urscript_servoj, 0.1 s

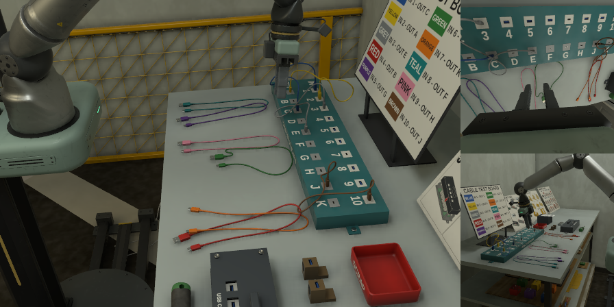R joints 23 46 39 86 -41 71 28, 597 -22 139, -12 -21 -97, 1 -98 21, 25. Torso joints 565. Camera 432 -1041 656, 3 83 -55, 100 -7 -5
servoj([0.3991, 0.7959, 0.6886, 1.5078, -0.7080, 1.2462, 0.4923])
rq_move(197)
set_torso([0.565])

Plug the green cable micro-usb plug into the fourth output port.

servoj([0.4827, 0.9207, 0.7034, 1.4106, -0.5754, 1.4674, 0.3331])
